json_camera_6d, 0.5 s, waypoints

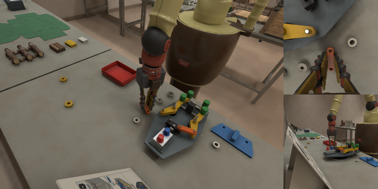R 18 43 625, -8 71 70, -92 22 -33, 16. Base. Camera 504, 8 -71 -70
{"arm": {"position": [0.018, 0.043, 0.625], "rotation": [0.391, 0.668, -0.633, -0.917, 0.224, -0.330], "gripper": 0.016}, "base": [0.000, 0.000, 0.000]}

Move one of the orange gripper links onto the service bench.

{"arm": {"position": [0.018, 0.049, 0.632], "rotation": [0.391, 0.667, -0.635, -0.917, 0.221, -0.333], "gripper": 0.008}, "base": [0.000, 0.000, 0.000]}
